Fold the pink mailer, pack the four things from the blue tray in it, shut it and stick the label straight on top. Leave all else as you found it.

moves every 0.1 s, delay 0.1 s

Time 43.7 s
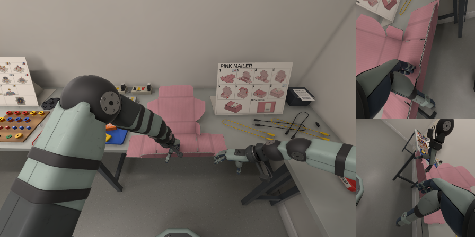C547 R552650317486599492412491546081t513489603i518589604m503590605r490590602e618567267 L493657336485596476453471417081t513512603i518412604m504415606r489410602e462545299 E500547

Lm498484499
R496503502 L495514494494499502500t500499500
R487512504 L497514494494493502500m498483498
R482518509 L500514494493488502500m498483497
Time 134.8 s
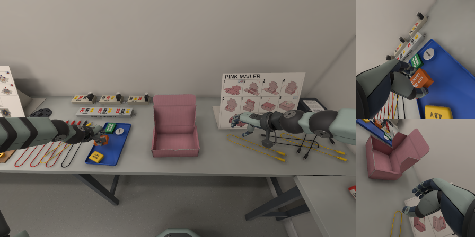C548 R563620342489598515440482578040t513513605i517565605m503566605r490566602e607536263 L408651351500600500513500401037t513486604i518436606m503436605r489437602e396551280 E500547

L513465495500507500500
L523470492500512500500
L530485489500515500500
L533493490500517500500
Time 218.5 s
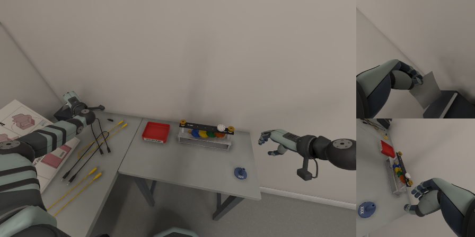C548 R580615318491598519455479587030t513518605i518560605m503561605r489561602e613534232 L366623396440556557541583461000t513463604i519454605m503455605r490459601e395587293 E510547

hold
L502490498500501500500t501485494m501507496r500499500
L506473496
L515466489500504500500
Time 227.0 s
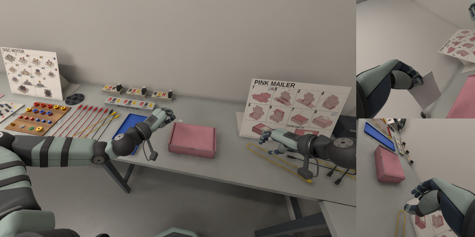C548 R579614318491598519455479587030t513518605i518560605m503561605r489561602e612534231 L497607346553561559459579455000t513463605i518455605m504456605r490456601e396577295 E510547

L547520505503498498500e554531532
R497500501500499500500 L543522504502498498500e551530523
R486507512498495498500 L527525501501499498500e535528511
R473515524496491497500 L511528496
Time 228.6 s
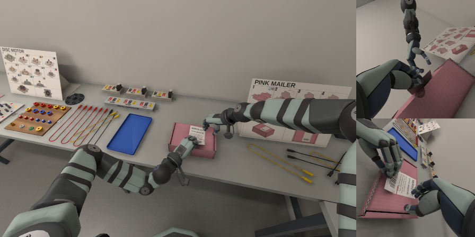C548 R536635354499600500424499565030t513518605i518560605m503561605r489561602e578546286 L520641339553556563464583457000t513464605i517455605m504456604r490456601e427611305 E510547

R476511512
R486514506
R495515502
R499514499
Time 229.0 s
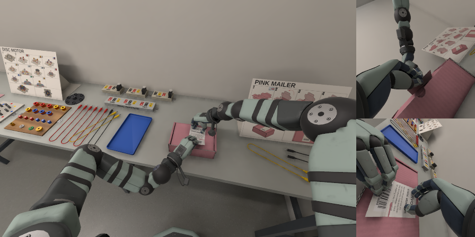C548 R525640359499600500424499565030t513518605i518560605m503561605r489561602e570552291 L520641339554556563464583457000t513464605i517455605m504456604r490456601e427611305 E510547

R502510498m500501501 Lt501485494m499505497
R502510498
hold
Rm500502501 Lm501503499
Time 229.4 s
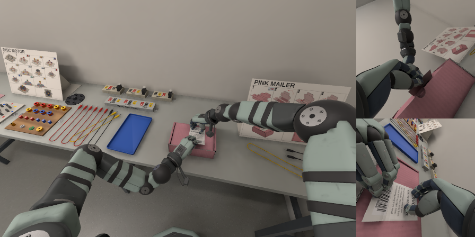C548 R524642361499600501424498565030t513518604i518560605m503560605r489561602e569554293 L520641340553556563464583457000t513464605i517455605m503458604r490457601e427611306 E510547

Lt501488495i500507497m501502499
Rt499501500i500502500 L501498500t500496499i500503499m500501500
Ri500502501m500503502 L502497501t500501500i500499500m499500500
L502496501m500499500r500499500
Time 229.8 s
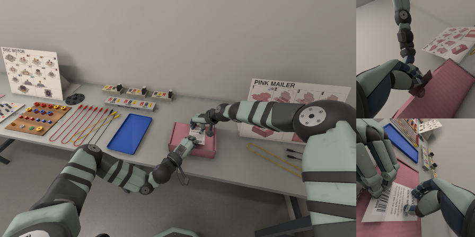C548 R524642361499600501424499565030t513517604i518560605m504559605r489561602e569554293 L520641340553556563464583457000t513464605i518454605m503457604r490457601e427611306 E510547

Rt499502500m500504502 L502496501t500499500i500501500m500500499
L502496501t501499500i499500500
L501496501t501500500i500499500m500499500r500498500
Ri500503500m500505501 L501497501t502503499i500495500m499495501r500495500
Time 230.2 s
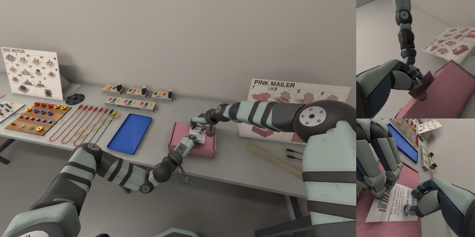C548 R524642361499600502424498565030t513517604i518560605m504559605r489561602e569554293 L520640341553556563464583457000t511467606i517454605m503457603r490456601e427610307 E510547

L502497501t502501499i500498500m500498501r500498500
Rm499506501 L502496501t503504498i500496500m500496500r500496501
Rm499505502 L501496501t503502498i500499500m500498500r500498501
Rt499502501m499505502 L501496501t503504498i500495500m500494501r500494501
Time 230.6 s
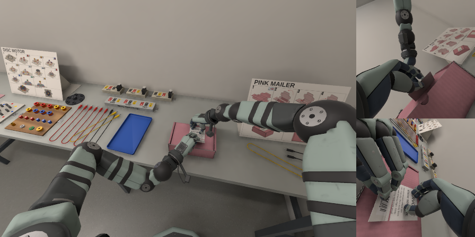C548 R524642361499600501424498565030t513518604i518560605m503560605r489561602e569554293 L521638342553556563464583457007t511472605i517450605m503454604r490452601e427609307 E510547

Rm500505502 L501496500t503505498i500493500m500491501r499492501
Ri500502501 Lt502508498i500490500m501489501r500490500
Rt498502500i500499500 L500498498t502508498i500491500m501490500r500490500
L497497491t502506498i500495500m501495500r500494500
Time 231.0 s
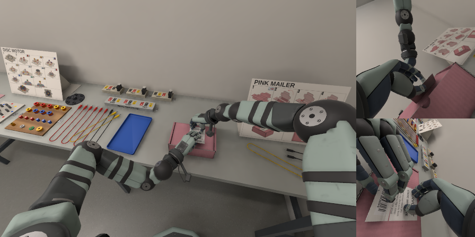C548 R524642361499600501424499565031t513518605i518563606m503561605r489561602e569554293 L521637342553556563464583457024t513480603i517443605m503445605r490444602e427608307 E510547

Ri500498500 L494496484t501503499i500499500r500498500
Ri500499500 L494495479t502500500i500501500e494510492
Rt495503499 L494497481t499497502e491515488
L497499491t499496502
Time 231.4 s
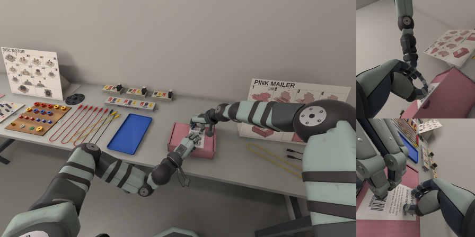C548 R524642361499600501424499565031t515518605i518561606m503561605r489561602e569554293 L520636336554556563464583457034t514486602i517439605m504440605r490438602e426611306 E510547

L499500498
hold
Rt496502500 Lt499499500
Ri500499500m500503502
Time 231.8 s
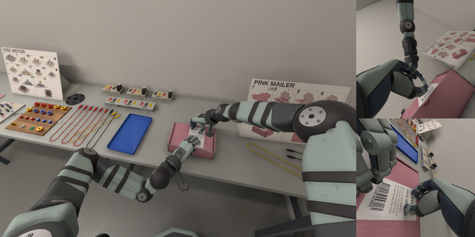C548 R524642361499600502424498565030t513519604i518561605m503561605r489561602e569554293 L519636334554556563464583457030t513482604i517439605m504440605r490438602e424613304 E510547

hold
L500501501
L501502502
hold
Ri500501500
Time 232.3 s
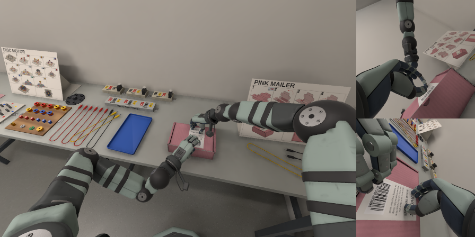C548 R524642361499600502424498565029t513519605i518560605m503561605r489561602e569554293 L519636334553556563464583457030t513482604i517439605m504440605r490438602e424613304 E510547

Rt496501500
Rt496501499
L493497500
L476490501
R502507496 L461484503500500501500
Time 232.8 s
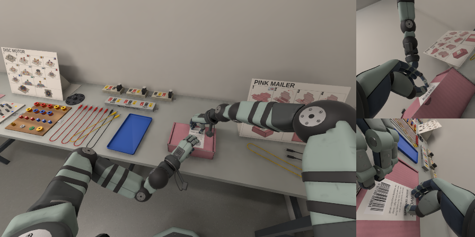C548 R523642361499600502424498565030t512518604i518561605m503561605r489561602e569554293 L516635334554556563464583457030t513482604i517439605m504440605r490438602e423612304 E510547

R500500491 L456483505498500502500
R498495484t499500500 L458484508495501505500
R497495478t502499501m501502501 L463486510491503509500e453450478
R498499478t503499501m500499500 L468488510489503511500
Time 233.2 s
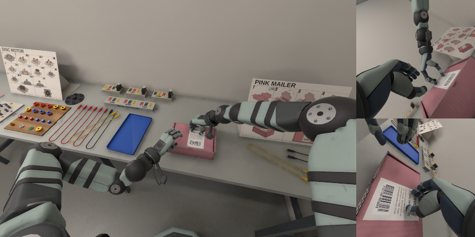C548 R523641356499600501424499565031t509519604i518561605m503564607r489561602e570551290 L498628336551562559459578453030t512482604i517439605m504440605r490438602e404598298 E510547

R499506484500501500500m500497499 L469490512489503511500
R500508490 L471492513488503512500
R499500490t501500500m500498499 L472493514488503512500
R499495485 L471494514488503512500
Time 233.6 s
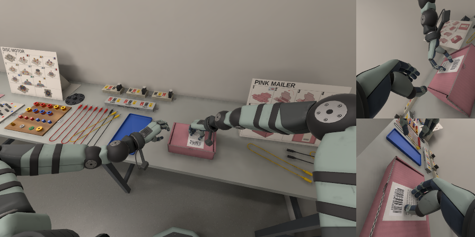C548 R522642351499600501425498566030t512518605i518561605m503562606r489561602e571549290 L484624342541579545445561443030t512482604i517439605m504440605r490439602e389578286 E510547

R498495482e505492495 L471493514487503512500
R498500482e505498498 L472492513488502512500
R499507487 L471492513488502513500
R500505493 L472493513488503513500
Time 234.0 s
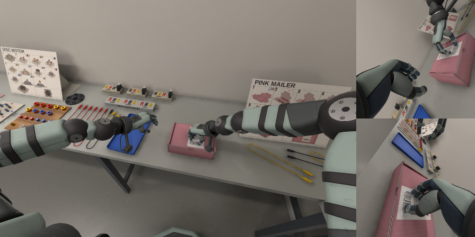C548 R521642344499600501425499566030t512518605i518561605m503561605r489561602e573546288 L471622348528592528434540437030t512482604i517439605m504440605r490439602e385570280 E510547

R500491496 L473493514488503512500
R504480496 L477494511490502510500
R512474496501501500500 L488496504495501506500
R525476494502504501500 L497498499
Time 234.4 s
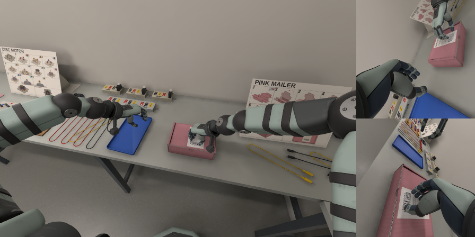C548 R522637342499600501425499566030t512518605i518561605m503561605r489561602e574543285 L459619353514598512427518434030t512482604i517439605m504440605r490439602e388563281 E510547

R540482491502507502500
R550486490503509503500 L502499499500500500500
R552487489503509503500
R553487489503508502500 L501500499
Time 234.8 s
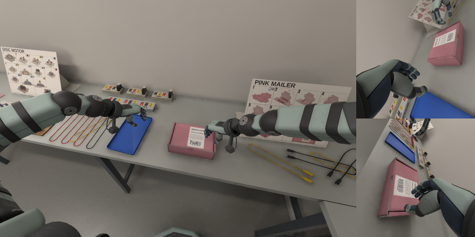C548 R539630339496600505433494574030t512518605i518561605m503561605r489561602e585536276 L459619353513598512426517435030t512482604i517439605m504440605r490439602e388562282 E510547

R552487489503508502500
R552487488503509502500e534501466
R552488488503509502500
R553488489503509502500
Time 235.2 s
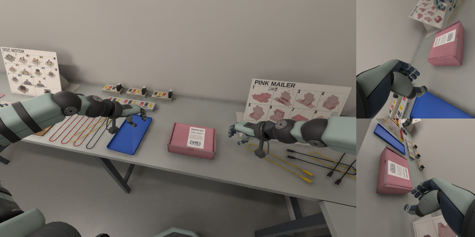C548 R562624334494599511444488582030t512518605i518561605m503561605r489561602e601535261 L459620353513598512426517435030t512482604i517439605m504440605r490439602e388563282 E510547

R551488490503509502500
R543489491502508502500
R522494494501504501500
hold
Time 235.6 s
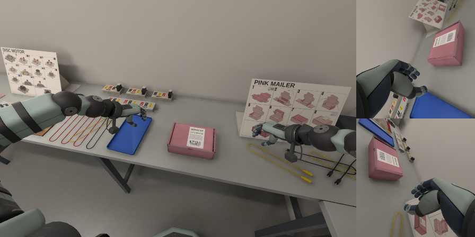C548 R581619330492598515454483587030t512518605i518561605m503561605r489561602e610536246 L459620353513598512426517435030t512482604i517439605m504440605r490439602e387563283 E510547

hold
R499500500
hold
hold
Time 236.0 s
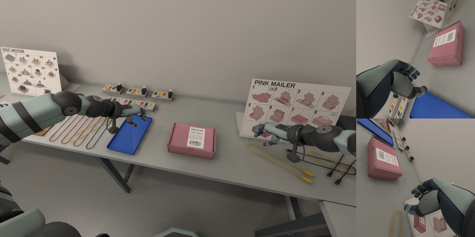C548 R582619330492598515454483587030t512518605i518561605m503561605r489561602e611537245 L459620353513598512426517435030t512482604i517439605m504440605r490439602e388563282 E510547

R501499499 L500498497
R501499500 L500498497
hold
hold
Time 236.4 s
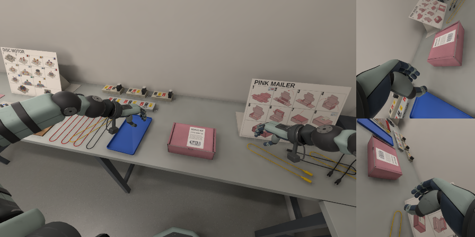C548 R582619330492598515454483587030t512518605i518561605m503561605r489561602e611537245 L459619353513598512426517435030t512482604i517439605m504440605r490439602e387563282 E510547

hold
hold
hold
hold
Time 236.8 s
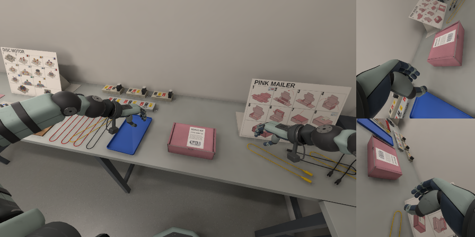C548 R582619330492598515454483587030t512518605i518561605m503561605r489561602e611537245 L459619353513598512426517435030t512482604i517439605m504440605r490439602e387563282 E510547

hold
hold
hold
hold
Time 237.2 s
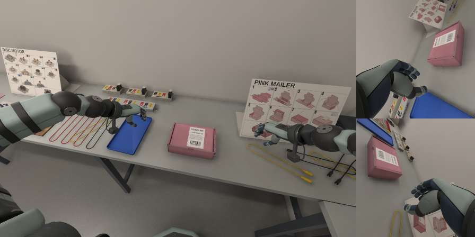C548 R582619330492598515454483587030t512518605i518561605m503561605r489561602e611537245 L459619353513598512426517435030t512482604i517439605m504440605r490439602e387563282 E510547

done
